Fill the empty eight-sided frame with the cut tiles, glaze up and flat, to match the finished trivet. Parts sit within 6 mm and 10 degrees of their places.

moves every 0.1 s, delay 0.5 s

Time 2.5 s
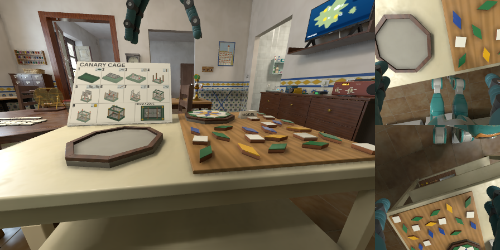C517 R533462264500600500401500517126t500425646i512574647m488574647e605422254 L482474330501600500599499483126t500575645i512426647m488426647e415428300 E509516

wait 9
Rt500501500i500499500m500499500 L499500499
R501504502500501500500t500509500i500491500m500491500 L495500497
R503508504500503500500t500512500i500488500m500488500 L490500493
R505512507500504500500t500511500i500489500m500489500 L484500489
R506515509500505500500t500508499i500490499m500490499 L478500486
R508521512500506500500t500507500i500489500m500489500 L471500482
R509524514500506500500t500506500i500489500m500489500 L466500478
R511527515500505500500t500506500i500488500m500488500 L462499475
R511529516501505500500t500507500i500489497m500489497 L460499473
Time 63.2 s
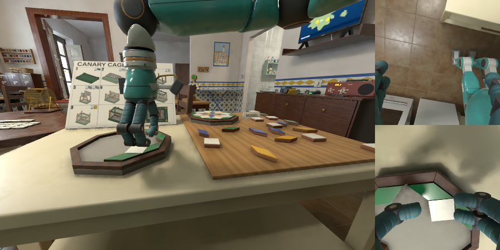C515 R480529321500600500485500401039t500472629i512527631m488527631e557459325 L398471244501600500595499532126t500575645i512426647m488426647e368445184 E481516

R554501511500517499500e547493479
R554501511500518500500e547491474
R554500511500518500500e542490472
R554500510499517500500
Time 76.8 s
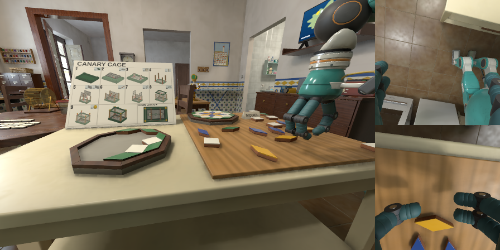C515 R574528324500600500405500470039t500472630i512527631m488527631e625444276 L398471244501600500595499532126t500575645i512426647m488426647e368445184 E481516

R530504499500506500500
R522505499500505500500
R513504499500503499500
hold
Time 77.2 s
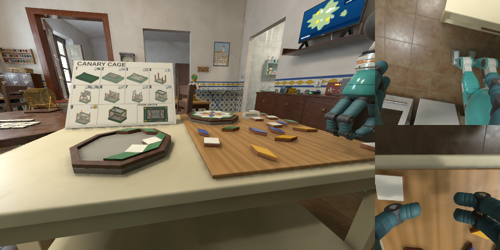C515 R600528322500600500402500482039t500472630i512527631m488527631e629440259 L398470244501600500595499532126t500575645i512426647m488426647e368445184 E481516

hold
hold
R499504501500501500500
R499509501500502500500e501504503
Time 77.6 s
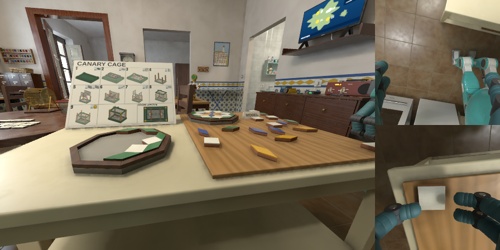C515 R612530322499600500400499490039t500471630i512527631m488527631e629439256 L398470244501600500595499532126t500575645i512426647m488426647e368445184 E481516

R499510500
R499508500
R500505500
hold
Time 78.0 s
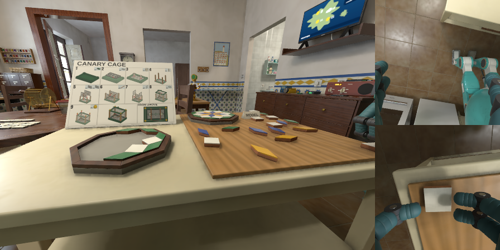C515 R613530322500600500400500491039t500471630i512527631m488527631e629439257 L398470244501600500595499532126t500575645i512426647m488426647e368445184 E481516

hold
Rt500507500i500495500m500495500
Rt500508500
Rt500506500i500494500m500494500
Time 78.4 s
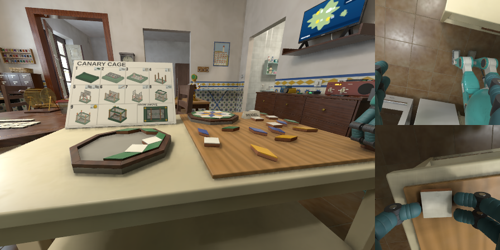C515 R612534322500600500400500492039t500471630i512527631m488527631e629440258 L398470244501600500595499532126t500575645i512426647m488426647e368445184 E481516

Rt500500499i500499499m500499499
Rt500502498i500498499m500498499
Ri500498498m500498498
R500499500t500504498i500497499m500497499
R500494500
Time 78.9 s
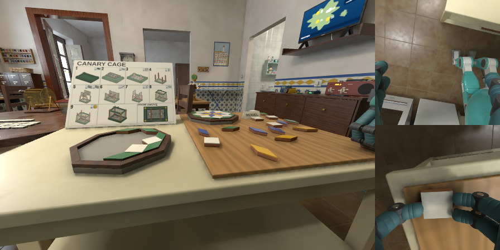C515 R613534322500600500400500492032t500475630i512525631m488525631e629440258 L398470244501600500595499532126t500575645i512426647m488426647e368445184 E481516

R498487500
R489484501t500505498i500496499m500496499
R478485503500501500500
R466489505
R457494507500501500500
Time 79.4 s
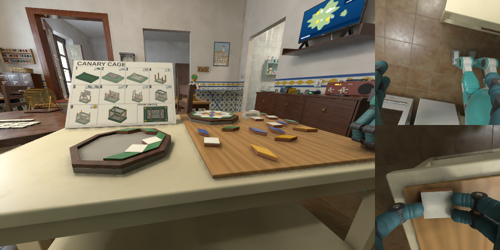C515 R613533322500600500400500492032t500475630i512524631m488524631e629440258 L398470244501600500595499532126t500575645i512426647m488426647e368445184 E481516

R451498507
R447499507500501501500
R446499508500502501500
R446500508
